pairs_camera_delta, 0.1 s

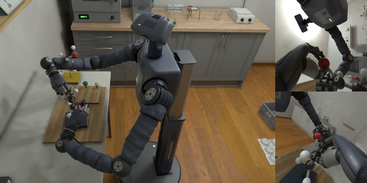R -383 21 1198, 36 85 38, 44 20 -87, 17, tips 15 31 124, 24 62 125, 6 63 126, -10 40 66, -22 39 60. L -301 72 1133, -21 -70 69, -81 52 28, 32, tips 15 -22 124, 24 -69 125, 6 -69 125, -10 -43 56, -22 -42 51. Base. Camera 1038, 4 -76 -65

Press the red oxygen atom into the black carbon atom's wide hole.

R: position x=+0 y=+1 z=+2 rotation rx=+0.1 ry=+0.0 rz=-0.1 grip=-2 thumb thumb_x=+0 thumb_y=+1 thumb_z=+0 middle middle_x=+0 middle_y=-2 middle_z=+0 ring ring_x=+0 ring_y=+0 ring_z=+0 little little_x=+0 little_y=+0 little_z=+0 | L: position x=-14 y=-3 z=+11 rotation rx=-0.6 ry=+0.5 rz=+1.4 grip=-15 thumb thumb_x=+2 thumb_y=-22 thumb_z=-6 index index_x=-2 index_y=+11 index_z=-3 middle middle_x=+0 middle_y=+11 middle_z=-4 ring ring_x=+0 ring_y=+0 ring_z=+0 little little_x=+0 little_y=+0 little_z=+0 | base forward=+0 left=+0 turn_left=+0.0
